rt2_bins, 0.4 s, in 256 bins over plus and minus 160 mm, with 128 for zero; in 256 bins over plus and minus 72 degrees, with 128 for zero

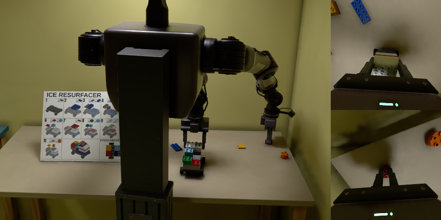R 598 -395 20, 0 0 -100, -100 7 0, 15. L 332 -89 85, 0 0 -100, 7 -100 0, 63. Base. Camera -1221 -322 852, 91 21 -36, 22 -97 0

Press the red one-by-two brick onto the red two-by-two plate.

0 127 128 128 128 128 128 255 127 128 120 128 128 128 139 128 128 128
